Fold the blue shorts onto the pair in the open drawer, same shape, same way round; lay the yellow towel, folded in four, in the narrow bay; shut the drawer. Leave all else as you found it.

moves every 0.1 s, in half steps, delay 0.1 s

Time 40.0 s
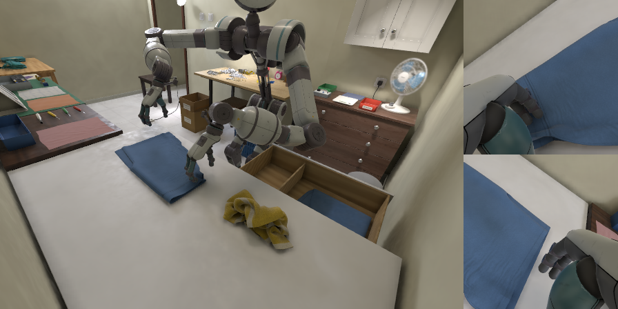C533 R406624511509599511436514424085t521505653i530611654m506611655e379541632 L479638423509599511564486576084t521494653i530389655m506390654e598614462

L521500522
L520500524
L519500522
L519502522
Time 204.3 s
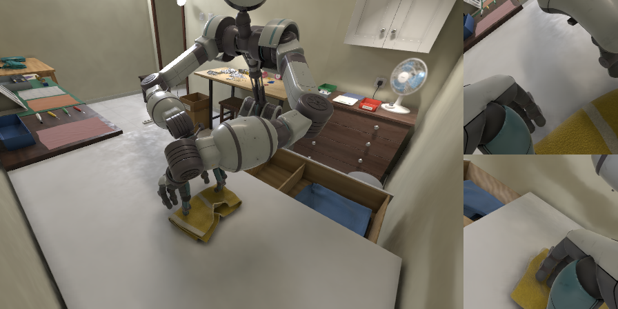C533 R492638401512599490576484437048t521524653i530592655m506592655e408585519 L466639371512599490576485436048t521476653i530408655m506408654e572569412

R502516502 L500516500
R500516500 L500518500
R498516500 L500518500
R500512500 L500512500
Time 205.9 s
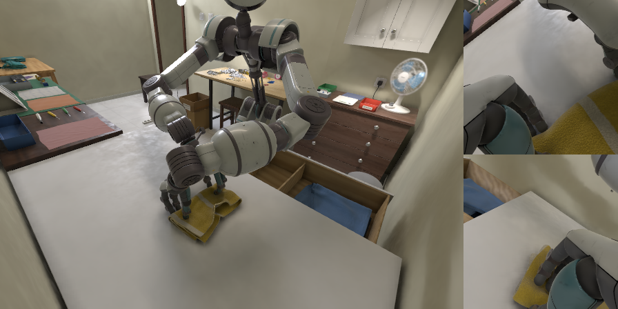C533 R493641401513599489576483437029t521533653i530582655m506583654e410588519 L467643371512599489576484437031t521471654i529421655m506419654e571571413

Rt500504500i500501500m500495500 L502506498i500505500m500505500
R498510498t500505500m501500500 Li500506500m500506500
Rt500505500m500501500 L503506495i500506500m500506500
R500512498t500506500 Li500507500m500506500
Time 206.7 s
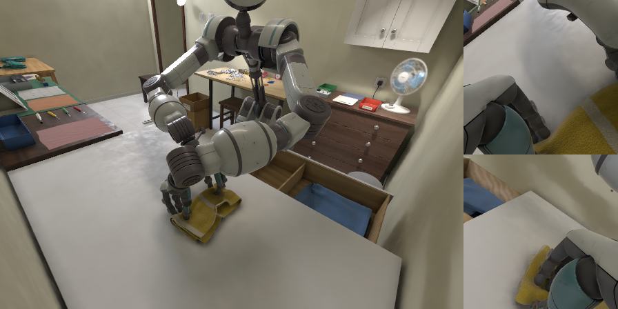C533 R493641401512599489576484437023t521539654i530583654m506583654e410588519 L467643370512599489576484437022t521474654i530432656m506431655e571571413

Rt503527490i499483495m500490497 L505506495i500507498m500507499
R502512498t503522492 Lt501493499m500503498e502492498
Lt501483497i499510496m500504497
Lt502473494i499515494m501506496
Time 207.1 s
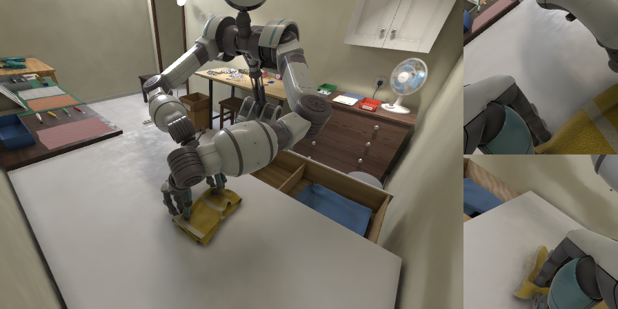C533 R493641400512599489576484437007t523550650i529577653m505579653e410587518 L468643370512599489576484437017t521473654i530437655m506435655e572570413

Rm501494498 L502508498t503469492i499519492m501509496
hold
hold
Ri500487496 Lt502474492m500510495
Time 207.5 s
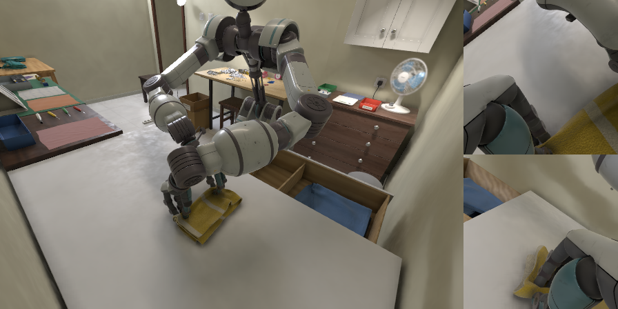C533 R493641400512599489576484437007t523551650i529578653m506579653e411587518 L468643370512599489576484437007t522465653i528439654m506436654e572569413

R500510502 L500506498
R502502500502500502500 L502496498502500502500t503473492
R502492500505500503500t501516494m500493498e498482490 L503486495503500503500m502510496
R504484499505500505500e497474486 L503480495503500503500
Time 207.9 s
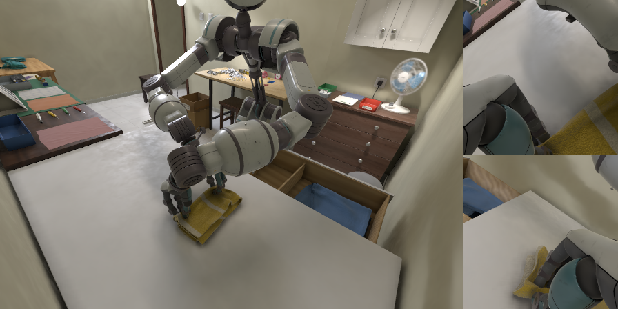C533 R493640400512599490576484437007t523551650i529577653m506579653e411587518 L468642370512599490576485437006t521464653i528438654m505437654e572569413

R503476497503500505500 L503476497505500503500m501511495
R506474499503500503500 L502472498505500505500t502473492
R503470497503500503500t501516493 L503470495
R507462494i500487496 L505464495503500503500m502510495
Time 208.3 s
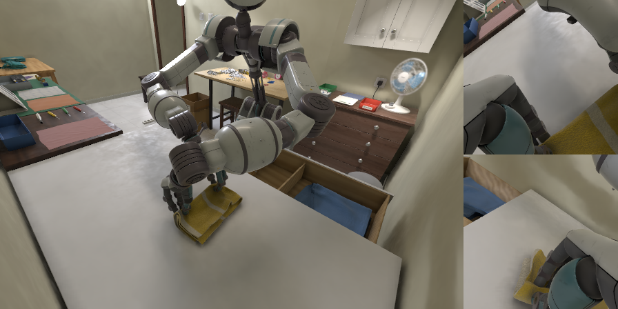C533 R494636399509599492576488436006t523551651i529577653m505578653e410582515 L468637369509599493576489436005t521463653i528438655m504438655e573568412

R511454494502500502500m501493498 L508454492
R510450492502500502500 L510448490
R510450492502500502500 L510446490500500502500
R511450494502500502500t501517494e500466480 L510448492502500502500
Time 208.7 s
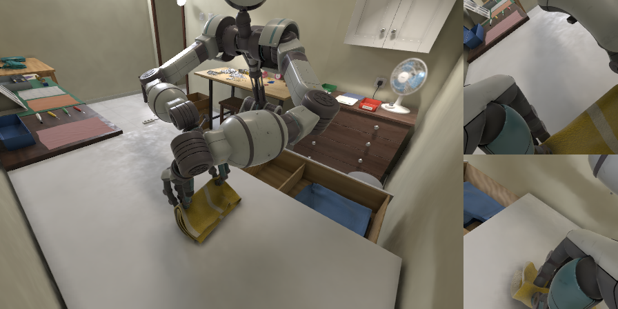C533 R496626398507600494576491436006t524550651i529576653m506577654e410577512 L470627368507600494576490436005t522463653i528438655m505438655e575565412

R511450494t501517493e500462480 L508448490502500502500e507476494
R510450492502500502500e502466481 L508448490502500502500
R510450492502500502500t501518493i500487496 L510446490
R511450494 L510450490502500502500
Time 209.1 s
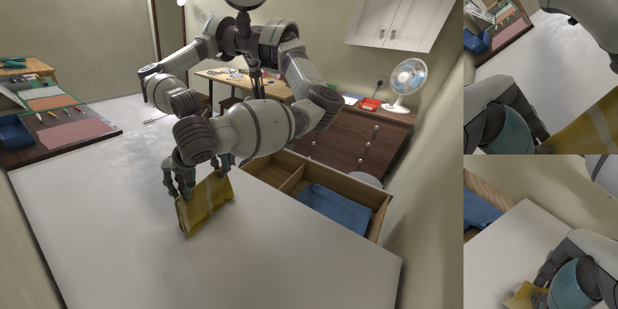C533 R498616396506600495577492436006t524550651i529576653m506577654e411570508 L472616366506600495576492436005t522463653i528438655m505438655e577561410

R510448492500500502500 L510446490
R512450491501500504500m500493498 L508446490500500502500
R511454494 L508450492500500502500
R507470496 L505468493
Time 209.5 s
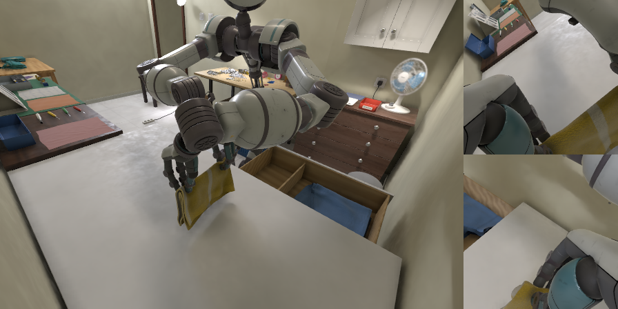C533 R500605395504600496577494436006t524550651i529576654m506577654e412564504 L474606364505600496576494436005t522463653i528438655m505438655e578557410

R502490500i500487496m501492497
Rt501519493
hold
Ri500486495
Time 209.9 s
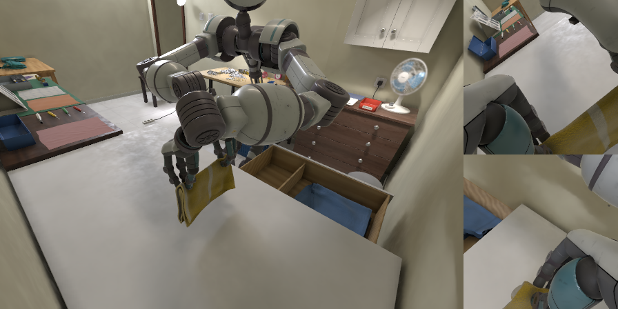C533 R500602394504600496577494436006t524550651i530576654m506577654e413562503 L474603363504600496577494436005t522463653i528438655m504438655e579556409

hold
Rt501520492
L500500500
hold
